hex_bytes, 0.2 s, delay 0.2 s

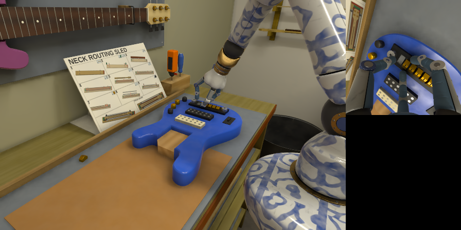R 135 375 874, -33 91 23, 76 40 -51, 36, tips 0 -27 147, 23 13 146, -22 12 145. Base. Camera 459, 1 45 89, 100 -3 0

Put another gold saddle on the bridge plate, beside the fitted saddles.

8047DD7BB800800800AF3800800800800800800800800800800800800
